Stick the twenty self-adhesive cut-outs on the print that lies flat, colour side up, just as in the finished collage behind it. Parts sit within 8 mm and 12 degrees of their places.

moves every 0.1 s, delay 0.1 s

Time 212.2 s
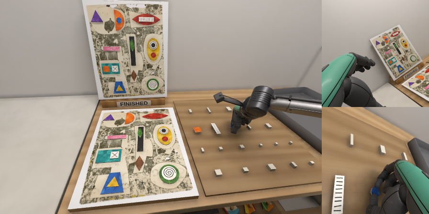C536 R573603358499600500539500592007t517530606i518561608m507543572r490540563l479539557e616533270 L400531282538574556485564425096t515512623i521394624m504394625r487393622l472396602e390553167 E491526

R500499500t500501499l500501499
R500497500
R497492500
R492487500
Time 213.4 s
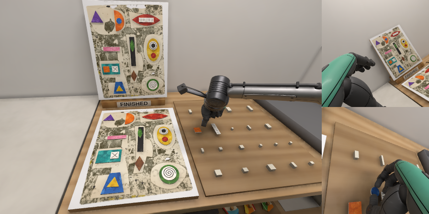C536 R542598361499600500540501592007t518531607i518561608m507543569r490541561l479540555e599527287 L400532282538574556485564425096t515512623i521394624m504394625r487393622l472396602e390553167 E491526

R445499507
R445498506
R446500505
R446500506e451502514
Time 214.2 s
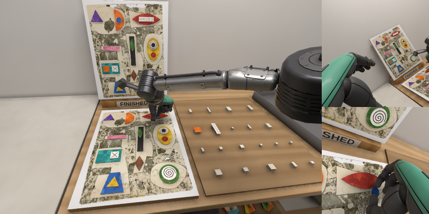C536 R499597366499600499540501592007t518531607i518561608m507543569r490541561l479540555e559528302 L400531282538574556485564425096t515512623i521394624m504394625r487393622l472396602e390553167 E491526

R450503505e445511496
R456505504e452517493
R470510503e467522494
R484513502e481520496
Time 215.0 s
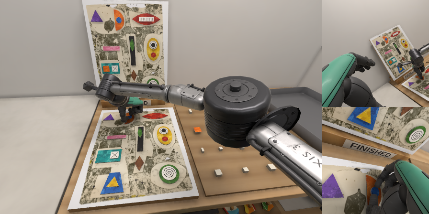C536 R470602369499600499540501592007t518531607i518561608m507543569r490541561l479540555e531540300 L400531282538574556485564425096t515512623i521394624m504394625r487393622l472396602e390553167 E491526

R500501500501501500500
R501503500
hold
hold
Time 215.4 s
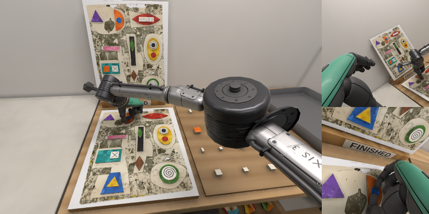C536 R470603370499600500540500591007t518531607i518561608m507543569r490541561l479540555e531540300 L400531282538574556485564425096t515512623i521394624m504394625r487393622l472396602e390553167 E491526

Ri501498499m500500499
Rt500501500i500499500m500500499
Rt500499500i500501500m500500501
Rt500498500m500500501
Rt500497500i500503500
Rt499497500
Ri499503501
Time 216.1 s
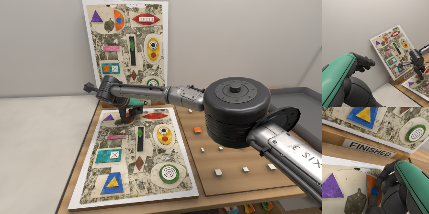C536 R470603370499600500540500591009t518528606i518562607m507543569r490541561l479540555e532540300 L400531282538574556485564425096t515512623i521394624m504394625r487393622l472396602e390553167 E491526

Rt500499500i499503501
Re500505501
R500499500t500501500
R500498500t500501500
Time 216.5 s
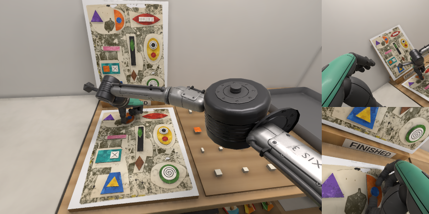C536 R470603370499600500540500592012t517527606i518564608m507543569r490541561l479540555e532541300 L400531282538574556485564425096t515512623i521394624m504394625r487393622l472396602e390553167 E491526

R501492500500501500500e503501500
R505487499500503500500i500501500m500500501r500500501l500500501e506497501
R518487497500507500500m500500503r500500502l500500502e515492505
R531490495500511500500i500500499m500500504r500499503e526490507
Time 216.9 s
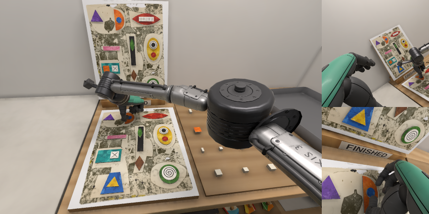C536 R472599369499600500543500590012t517528606i517566608m507543570r490541562l478540556e533541300 L400531282538574556485564425096t515512623i521394624m504394625r487393622l472396602e390553167 E491526

R543494494500515500500r500499503l500500502e535492507
R550497493499517500500r500500502e540494505
R553499492499518500500m500500501r500500502e539496504
R553499491499518500500l500499501e538497502
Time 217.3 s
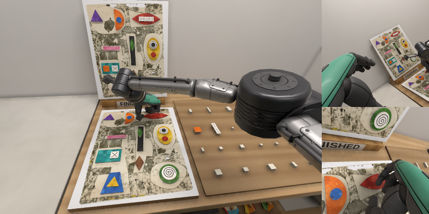C536 R490597366498600500562501579012t517528606i517566608m507543573r490540565l478540558e546537303 L400531282538574556485564425096t515512623i521394624m504394625r487393622l472396602e390553167 E491526

R553500491499518500500e537498500
R553500491499518500500e536499498
R553500491499518499500e536498495
R553500491500518499500l501500501
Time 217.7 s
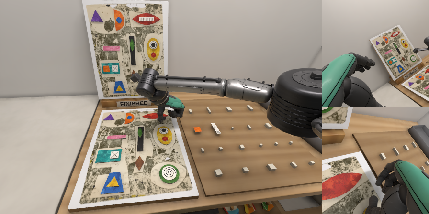C536 R512597362498600500580501560012t517528606i517566608m507543574r490540566l478539559e563536303 L400531282538574556485564425096t515512623i521394624m504394625r487393622l472396602e390553167 E491526

R553500492500518499500
R553500492499518500500
R553500492499518500500
R552501491499517500500e531499488
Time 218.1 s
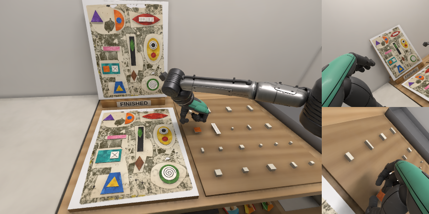C536 R534597359498600501593502538012t517528606i517566608m507543574r490540566l479539560e578537300 L400531282538574556485564425096t515512623i521394624m504394625r487393622l472396602e390553167 E491526

R547503492499516500500e527499488
R540506493500514499500e521502490
R528510495500510499500
R516512498500507500500
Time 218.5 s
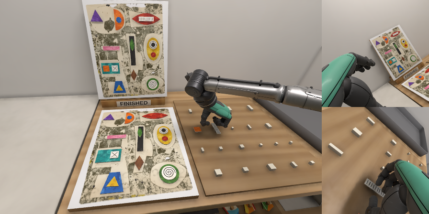C536 R551599356498600501598502518012t517528606i517566608m507543574r490540566l479539560e589537295 L400531282538574556485564425096t515512623i521394624m504394625r487393622l472396602e390553167 E491526

R506510499
R501506500
R500502500
R500501500
